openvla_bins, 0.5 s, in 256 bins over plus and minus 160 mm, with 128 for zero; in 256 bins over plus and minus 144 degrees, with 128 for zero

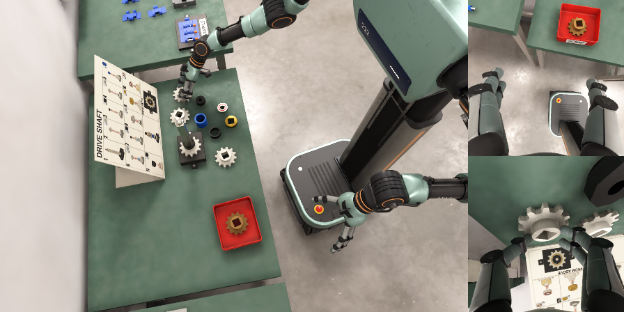R -222 -276 1359, -48 57 66, 25 82 -52, 41, tips 0 -30 145, 12 30 146, -12 28 146. L 265 195 933, -41 50 76, -32 -86 39, 126, tips 0 75 145, 12 -74 147, -12 -74 147. Base. Camera 1155, -7 -39 -92

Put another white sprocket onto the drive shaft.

128 128 128 128 128 128 43 128 133 127 128 124 127 128 125 127 128 128 128 128 128 128 255 128 128 128 128 128 128 128 128 128 128 128 128
